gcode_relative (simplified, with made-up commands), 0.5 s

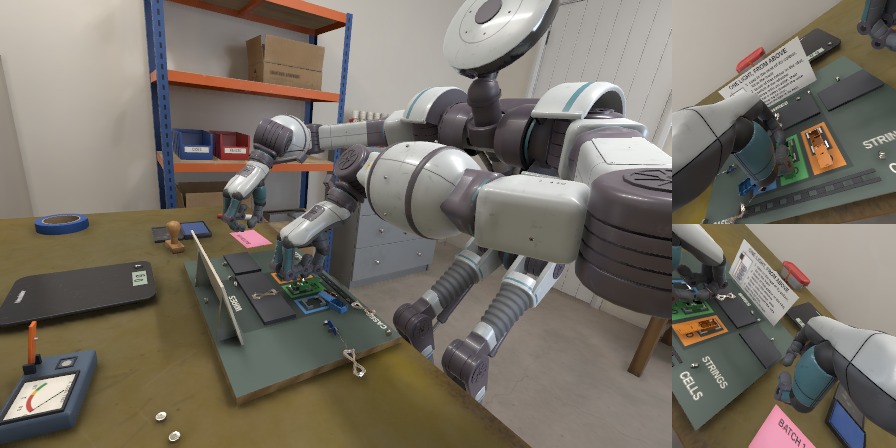R 679 -234 72, 0 0 -100, 91 42 0, 3, tips 24 41 133, 27 75 136, 9 54 93. L 640 -1 38, 0 0 -100, -99 -11 0, 0, tips 24 -46 133, 28 -71 135, 8 -54 93. Base. Camera 918 526 357, -53 -79 -31, -84 53 9

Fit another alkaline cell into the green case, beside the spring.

T1 G91 G1 X0.0 Y0.0 Z0.0 A0.0 B0.0 C0.0 S2.7
T2 G91 G1 X-4.0 Y0.1 Z-0.6 A0.0 B0.0 C0.0 S0.1
T2 M100 (thumb) 0.1 -4.1 0.0
T2 M100 (index) -0.2 3.5 0.0
